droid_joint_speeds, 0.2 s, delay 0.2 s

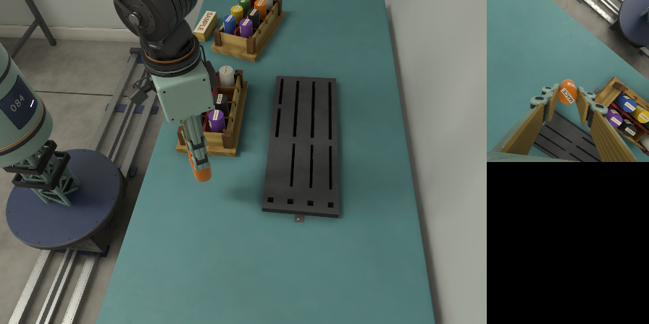R joints 18 38 101 -1 41 -47, 775 -249 165, 1 -2 -100, -50 87 -2, 37. Torso joints 155. Camera 968 -684 775, -13 56 -82, 99 14 -5

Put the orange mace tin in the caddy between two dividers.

[-0.30, -0.11, 0.10, -0.02, 0.01, 0.09, 0.82, 0.000]
